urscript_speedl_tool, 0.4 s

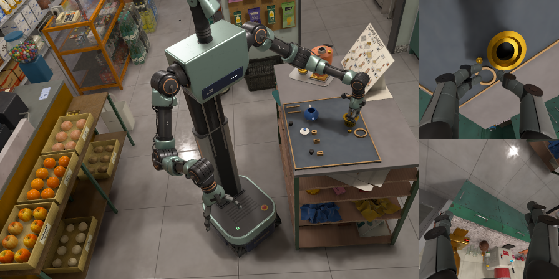R -163 1126 689, 17 96 -24, 81 0 58, 126, tips 0 -75 146, 12 74 147, -12 74 147. L 529 1309 1315, 0 100 0, 70 0 71, 25, tips 0 22 145, 12 -20 147, -12 -20 146. Base. Camera 2268, -14 70 70, 98 19 0

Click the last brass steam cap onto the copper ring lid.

speedl(in_tool([0.000, -0.001, 0.000, 0.00, 0.00, 0.00]), a=5) # right
rq_move(0) # right
set_thumb([0.000, 0.000, 0.000]) # right
set_index([0.000, 0.000, 0.000]) # right
set_middle([0.000, 0.000, 0.000]) # right
speedl(in_tool([-0.001, -0.046, 0.083, -0.01, -0.01, 0.80]), a=5) # left
rq_move(205) # left
set_thumb([0.000, 0.000, 0.000]) # left
set_index([0.000, 0.000, 0.000]) # left
set_middle([0.000, 0.000, 0.000]) # left
set_base([0.000, 0.000, 0.000])
